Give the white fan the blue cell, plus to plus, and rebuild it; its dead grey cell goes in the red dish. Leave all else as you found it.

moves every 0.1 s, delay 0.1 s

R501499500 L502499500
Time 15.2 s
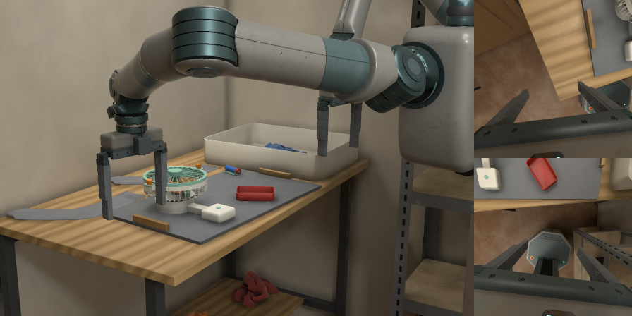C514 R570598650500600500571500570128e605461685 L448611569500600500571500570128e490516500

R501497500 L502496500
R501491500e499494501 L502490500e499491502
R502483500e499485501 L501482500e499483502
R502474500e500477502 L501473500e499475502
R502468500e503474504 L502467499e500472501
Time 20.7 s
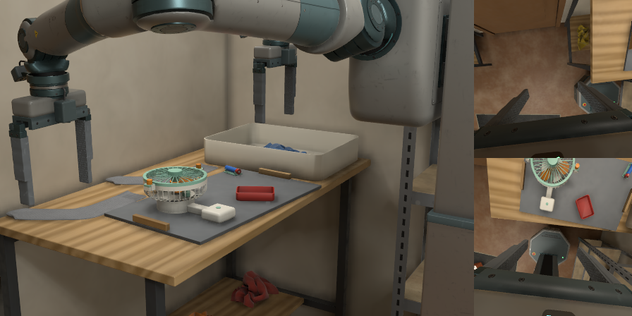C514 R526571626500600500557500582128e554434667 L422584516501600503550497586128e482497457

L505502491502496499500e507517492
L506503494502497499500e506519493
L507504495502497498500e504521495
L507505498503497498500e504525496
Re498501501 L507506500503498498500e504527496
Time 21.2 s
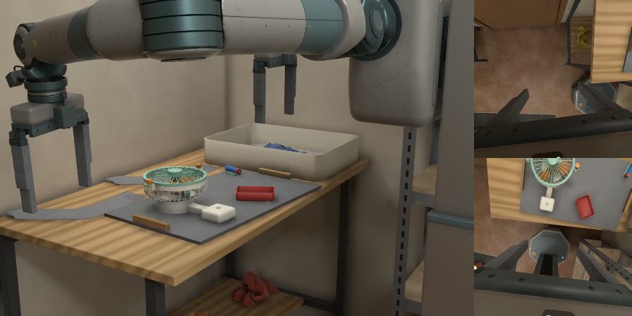C514 R526571626500600500557500583128e554435667 L424586513503600506546493589128e485506453

Re499502501 L507507503503498498500e502528498
L508508507503499497500e499531502
L507507512503500497500e498533504
L506507516504501497500
L505507520504501497500
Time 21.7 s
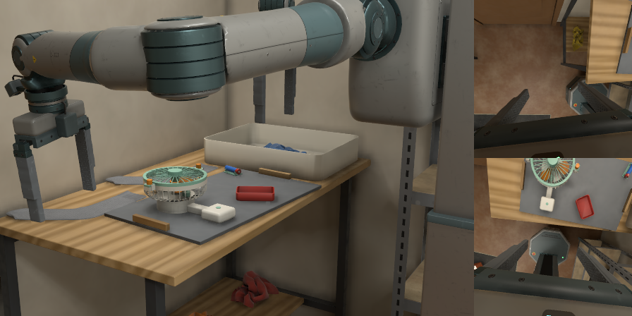C514 R526571626500600500556500583128e554434667 L426590517507599512544486589128e486521453

L504507524504502497500
L503505529503503498500e487537519
L502503534503505498500e485534522
L502500538503506498500e482531526
L501499542504507499500e480530530
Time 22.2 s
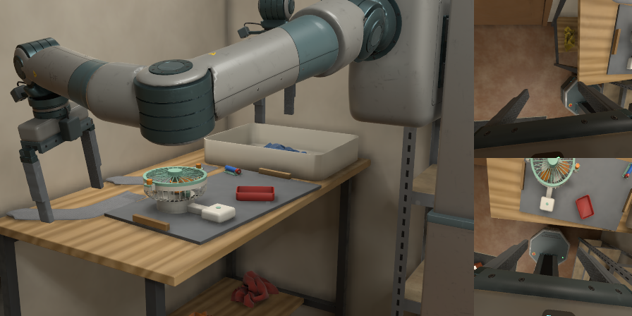C514 R526571626500600500557500583128e554434667 L427592528511598516547481586128e482533458

L501499546504510499500e478527533
L502499551504513500500e476524537
L503499556504516500500e474520540
L504500560505519501500e474516542
L506500564505522501500e474511543
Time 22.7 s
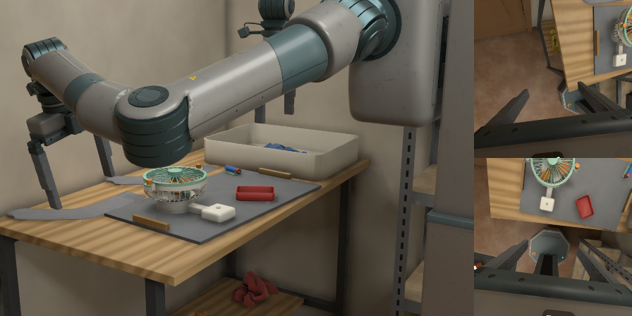C514 R526571626500600500556500583128e554434667 L427592551516597519563475573128e471545476

L509501567506525502500e474507545
L511500568506528503500e474503546
L513500568506529504500e475499547
L514498566505530505500e476495547
L515497563504530506500e477491546
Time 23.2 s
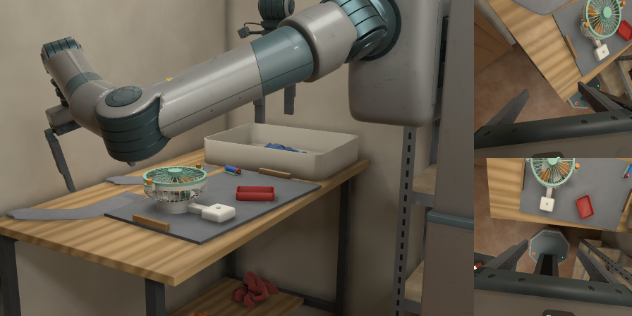C514 R526571626500600500557500582128e554434667 L431593580520596519588474540128e460546495

L516495560504529506500e478487546
L515493555503528506500e480484544
L515492551502527506500e482481543
L514492547501526507500e484479542
L513491542501525507500e486478540
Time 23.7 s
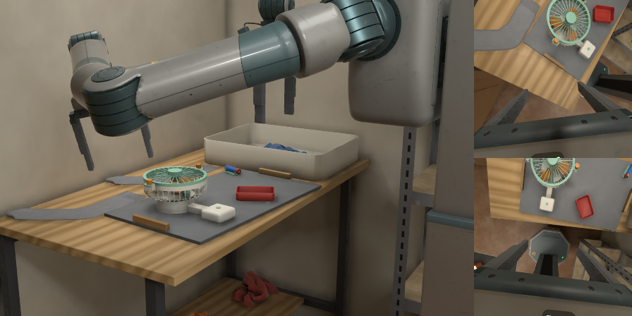C514 R526571626500600500556500583128e554434667 L437591601519597515598480503128e453541510

L511490538500524507500e488476537
L510490533500523507500e490476534
L508491530499521507500e491474533
L507491526499520507500e493476530
L506491523498518507500e494475530
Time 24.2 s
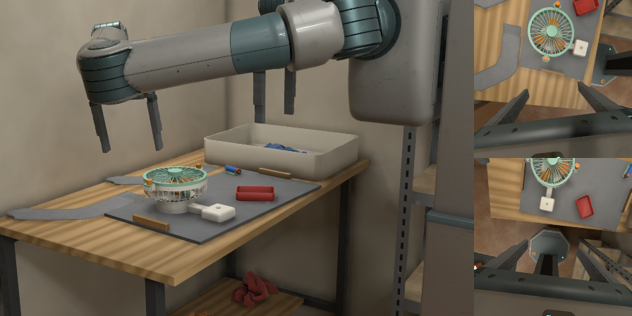C514 R526571626500600500557500583128e553434667 L441588618512599508594491467128e447529528

L505491519498516507500e496478525
L504491517498515506500e497479523
L503492514498513505500e498481520
L502493512497511505500e499483519
Re500503504 L502493509498509504500e499484517
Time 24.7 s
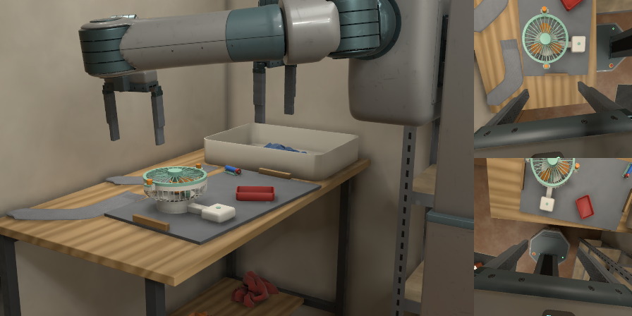C514 R526571626500600500557500582128e553434666 L442585624505600503586497449128e446521536

L502494508498508504500e499485515
Re501505506 L501495506498507503500e500489511
L501495505499505503500e500491509
L501496503499503502500
hold
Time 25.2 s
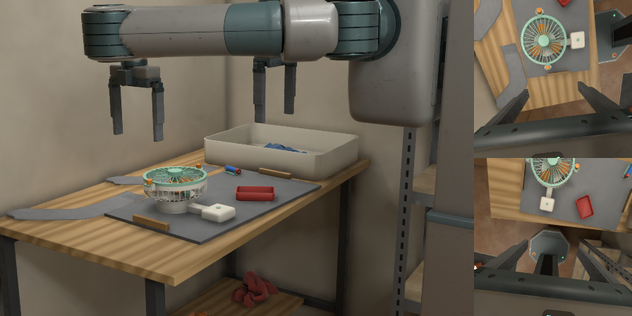C514 R526571626500600500557500582128e554434667 L442583627500600500580500440128e446514542

L501499500500501500500
hold
hold
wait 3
L503498500
hold
